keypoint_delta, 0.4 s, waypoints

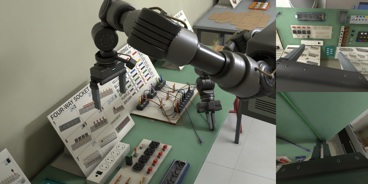R 308 982 1380, 9 77 -64, 99 0 14, 9. L -116 568 984, 0 100 0, -62 0 -78, 110. Base. Camera 998, -2 49 87, 100 5 0

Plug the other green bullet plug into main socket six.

R498497500508499501492499498 L500500500 B500500500
